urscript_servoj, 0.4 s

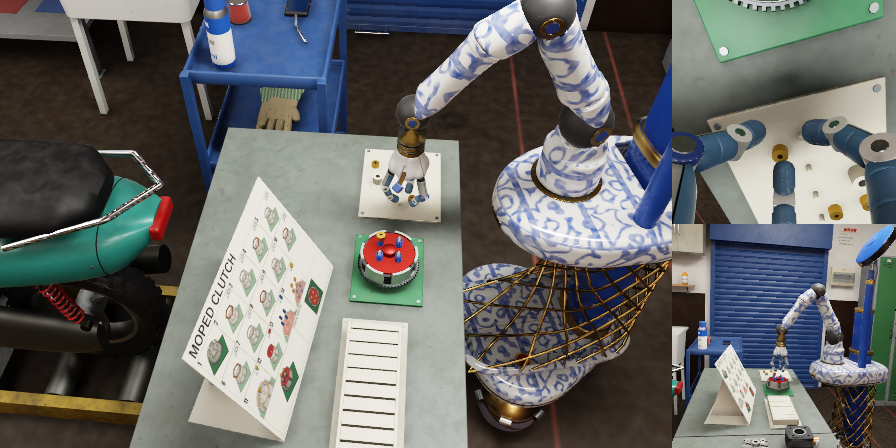R joints -12 24 -21 124 15 34 40, 427 -37 81, 0 0 -100, 51 -86 0, 32, tips 0 -24 146, 21 12 146, -20 12 146. Torso joints 507. Base. Camera 735 972 1212, -9 -64 -76, -99 15 -1
servoj([-0.2159, 0.4164, -0.3626, 2.1728, 0.2564, 0.5927, 0.7035])
rq_move(198)
set_thumb([0.000, -0.024, 0.146])
set_index([0.021, 0.012, 0.146])
set_middle([-0.020, 0.012, 0.146])
set_torso([0.507])
set_base([0.000, 0.000, 0.0000])

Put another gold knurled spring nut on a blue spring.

servoj([0.0689, 0.4094, -0.1396, 2.2326, 0.1119, 0.5111, -0.1170])
set_index([0.021, 0.011, 0.146])
